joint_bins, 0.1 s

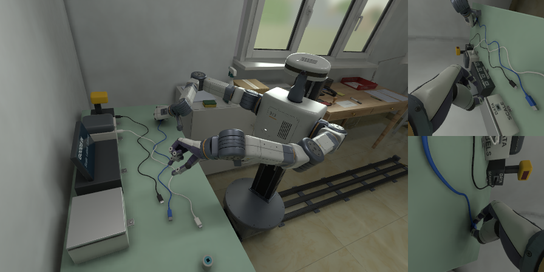R joints 105 77 -108 112 39 -106 49, 453 -548 12, -40 -58 -71, 82 -57 1, 1, tips 15 36 123, 16 60 124, 6 44 65, -10 42 58, -22 41 53. L joints 98 -2 -64 29 108 -67 -102, 749 -90 169, 64 -30 -71, 42 91 0, 17, tips 15 -25 124, 15 -69 125, 6 -44 74, -10 -40 66, -22 -39 59. Torso joints 524. Base. Camera 1059 264 638, -64 -51 -58, -68 73 11

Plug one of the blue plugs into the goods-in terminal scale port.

128 128 128 128 128 128 128 0 128 128 128 128 128 128 128 129 127 127 129 126 128 129 127 128 128 128 128 128 128 128 44 128 128 128 128 128 128 128 128 128 128 128 128 128 128 128 128 128 128 128
